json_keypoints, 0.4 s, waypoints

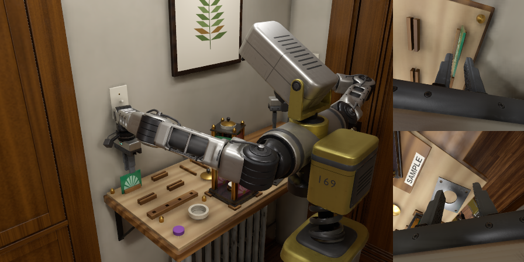R 319 -340 183, 0 0 -100, -71 -70 0, 48. L 609 212 104, 0 0 -100, 100 -6 0, 21. Base. Camera -369 841 702, 66 -66 -37, -71 -70 -2
{"right": {"points": [318.9, -339.5, 303.3, 343.5, -315.8, 183.3, 294.9, -363.8, 183.3]}, "left": {"points": [608.4, 212.4, 223.9, 629.3, 210.9, 104.0, 588.2, 213.2, 103.8]}, "base": [0.0, 0.0, 0.000]}

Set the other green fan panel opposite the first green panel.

{"right": {"points": [319.0, -339.4, 303.3, 343.6, -315.7, 183.3, 294.9, -363.7, 183.3]}, "left": {"points": [607.5, 211.9, 189.0, 623.9, 212.2, 69.1, 592.8, 213.7, 68.9]}, "base": [-0.2, 0.0, 0.000]}
